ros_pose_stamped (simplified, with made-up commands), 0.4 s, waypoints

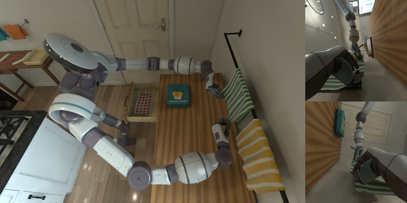R 959 -114 983, 71 62 -34, -56 78 27, 0, tips 21 51 151, 30 66 153, 6 64 152. L 959 122 996, 72 -62 -32, 56 79 -26, 22, tips 22 -37 153, 30 -79 155, 6 -80 154. Base. Camera 624 -572 1886, -15 57 -81, 99 9 -12
right_pose: {position: {x: 0.9592, y: -0.1140, z: 0.9827}, orientation: {x: -0.177, y: 0.799, z: 0.278, w: 0.503}}
right_gripper: {position: 0.0000}
right_thumb: {thumb_x: 0.0208, thumb_y: 0.0514, thumb_z: 0.1506}
right_index: {index_x: 0.0296, index_y: 0.0655, index_z: 0.1529}
right_middle: {middle_x: 0.0057, middle_y: 0.0645, middle_z: 0.1520}
left_pose: {position: {x: 0.9594, y: 0.1224, z: 0.9960}, orientation: {x: 0.172, y: 0.795, z: -0.277, w: 0.512}}
left_gripper: {position: 0.0218}
left_thumb: {thumb_x: 0.0217, thumb_y: -0.0370, thumb_z: 0.1529}
left_index: {index_x: 0.0299, index_y: -0.0786, index_z: 0.1547}
left_middle: {middle_x: 0.0058, middle_y: -0.0799, middle_z: 0.1543}
base: {forward: 0.0000, left: 0.0000, turn_left: 0.000}

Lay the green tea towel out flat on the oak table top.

right_thumb: {thumb_x: 0.0228, thumb_y: 0.0617, thumb_z: 0.1465}
right_index: {index_x: 0.0289, index_y: 0.0581, index_z: 0.1499}
right_middle: {middle_x: 0.0059, middle_y: 0.0629, middle_z: 0.1514}
left_pose: {position: {x: 0.9631, y: 0.1264, z: 0.9961}, orientation: {x: 0.172, y: 0.795, z: -0.277, w: 0.512}}
left_gripper: {position: 0.0089}
left_thumb: {thumb_x: 0.0209, thumb_y: -0.0428, thumb_z: 0.1528}
left_index: {index_x: 0.0299, index_y: -0.0702, index_z: 0.1546}
left_middle: {middle_x: 0.0058, middle_y: -0.0711, middle_z: 0.1543}
base: {forward: -0.0001, left: 0.0001, turn_left: 0.000}
